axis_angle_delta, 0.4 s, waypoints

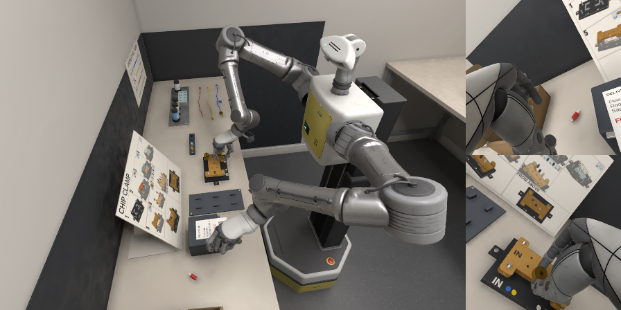R 516 -49 81, 9 -1 -100, 100 2 9, 8, tips 16 33 134, 17 67 135, 7 48 68, -11 46 60. L 565 419 143, 32 11 -94, -89 -32 -34, 34, tips 14 -16 125, 16 -86 127, 7 -47 80, -11 -43 71. Base. Camera 571 818 891, -9 -73 -67, -99 14 -2

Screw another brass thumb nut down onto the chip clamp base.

right position: 0.8 4.2 -0.3; rotation: -0.02 0.25 0.97 20.3; gripper: 0.0; thumb: 0.1 1.6 -0.5; index: 0.2 -1.5 -0.5; middle: 0.0 0.0 0.0; ring: 0.0 -0.1 0.0
left position: 0.0 0.0 0.0; rotation: 0.98 -0.10 -0.15 0.1; gripper: 3.4; thumb: 0.0 0.1 0.0; index: 0.0 0.0 0.0; middle: 0.0 0.0 0.0; ring: 0.0 0.0 0.0
base: 0.0 0.0 0.0
